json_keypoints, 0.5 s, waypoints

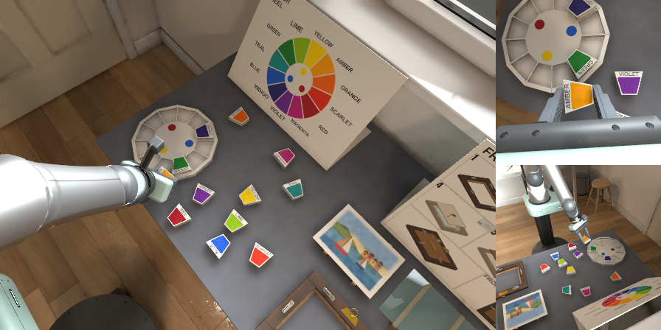R 507 154 73, 40 25 -88, 43 -90 -7, 42. Camera 457 -178 771, 29 30 -91, 76 -65 3
{"arm": {"points": [459.6, 123.4, 178.3, 494.1, 182.1, 74.6, 520.7, 125.7, 70.4]}}

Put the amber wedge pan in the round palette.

{"arm": {"points": [491.1, 196.6, 172.2, 498.2, 262.9, 69.1, 539.3, 230.6, 64.5]}}
